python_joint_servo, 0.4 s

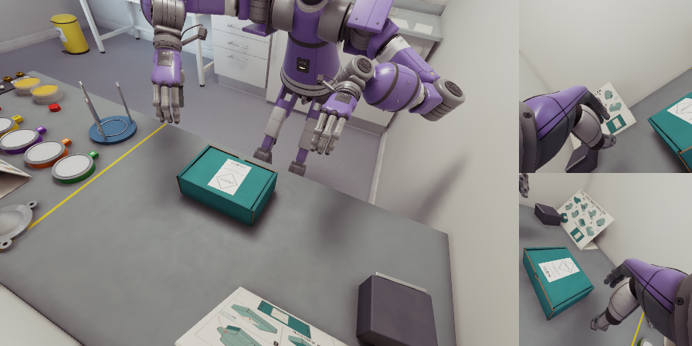R joints 124 54 -87 101 78 -55 23, 600 -163 1007, 9 6 -99, 87 48 11, 71, tips 15 7 126, 21 93 127, 4 93 125, -13 97 121. L joints 75 63 -47 136 13 -72 67, 546 205 1008, 57 0 -82, -82 -1 -57, 30, tips 15 -24 124, 21 -69 126, 4 -69 125, -13 -70 121. Torso joints 380. Base. Camera 1008 248 1378, -63 -25 -74, -44 89 8
right.servo_j([2.166, 0.938, -1.517, 1.759, 1.366, -0.961, 0.400])
right.gripper.move(0.071)
right.move_thumb(0.015, 0.007, 0.126)
right.move_index(0.021, 0.093, 0.127)
right.move_middle(0.004, 0.093, 0.125)
right.move_ring(-0.013, 0.097, 0.121)
left.servo_j([1.305, 1.094, -0.812, 2.381, 0.228, -1.257, 1.173])
left.gripper.move(0.030)
left.move_thumb(0.015, -0.024, 0.124)
left.move_index(0.021, -0.069, 0.126)
left.move_middle(0.004, -0.069, 0.125)
left.move_ring(-0.013, -0.070, 0.121)
torso.move(0.380)
base.move(0.000, 0.000, 0.000)

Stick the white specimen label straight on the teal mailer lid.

right.servo_j([2.169, 0.935, -1.516, 1.751, 1.376, -0.971, 0.385])
right.gripper.move(0.083)
right.move_thumb(0.015, -0.002, 0.124)
right.move_index(0.021, 0.096, 0.125)
right.move_middle(0.004, 0.096, 0.125)
right.move_ring(-0.013, 0.098, 0.121)
left.servo_j([1.305, 1.094, -0.812, 2.382, 0.228, -1.260, 1.173])
left.move_thumb(0.015, -0.025, 0.125)
left.move_index(0.021, -0.069, 0.125)
